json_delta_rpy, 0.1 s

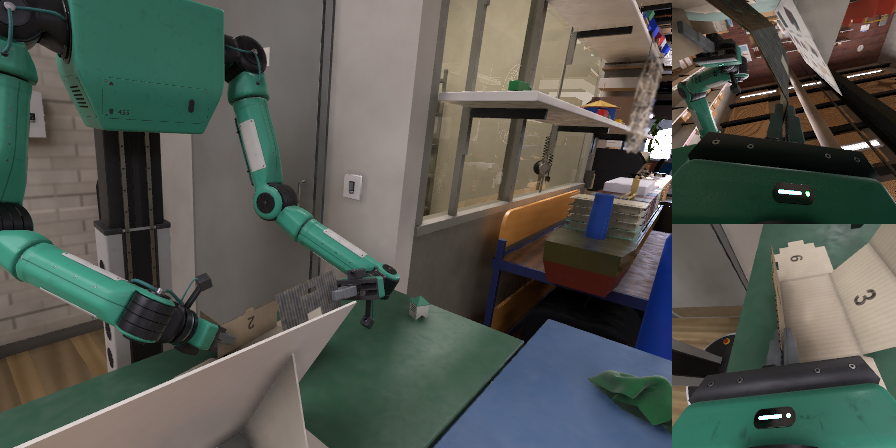R 415 20 37, -14 80 -58, 98 20 4, 1. L 562 186 148, 15 -98 15, 93 19 31, 5. Base. Camera 1081 -341 488, -69 69 -24, 69 72 7

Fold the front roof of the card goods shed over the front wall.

{"right": {"grip": 0.00}, "left": {"grip": 0.00}}
